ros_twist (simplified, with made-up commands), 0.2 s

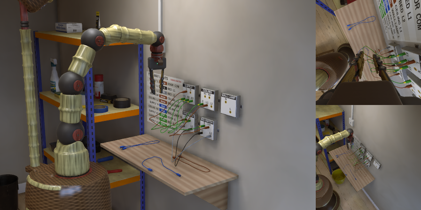R 596 -97 382, 3 2 -100, 77 -64 1, 30. Base. Camera -1266 -1382 854, 80 55 -24, 57 -82 0

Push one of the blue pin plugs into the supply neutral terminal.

twist: {linear: {x: -0.010, y: 0.160, z: -0.167}, angular: {x: 0.00, y: 0.02, z: 1.26}}
gripper: {position: 0.030}
cmd_vel: {linear: {x: 0.000, y: 0.000}, angular: {z: 0.00}}
